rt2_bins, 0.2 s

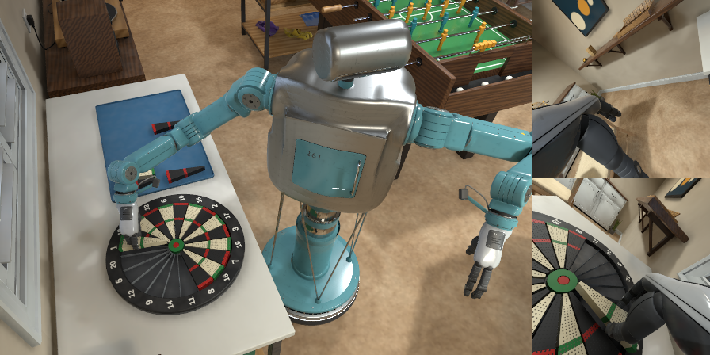R 425 -500 64, 0 0 -100, 93 36 0, 16, tips 15 25 125, 16 68 125, 6 44 63. L 353 399 271, 0 0 -100, -100 0 0, 96, tips 15 12 123, 21 -106 124, 4 -106 125. Base. Camera 984 62 1149, -64 -18 -74, -31 95 3

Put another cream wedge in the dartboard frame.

0 128 128 127 128 128 128 251 128 128 128 128 128 128 128 128 128 128 128 128 128 128 128 0 128 128 128 128 128 128 128 128 128 128 128 128
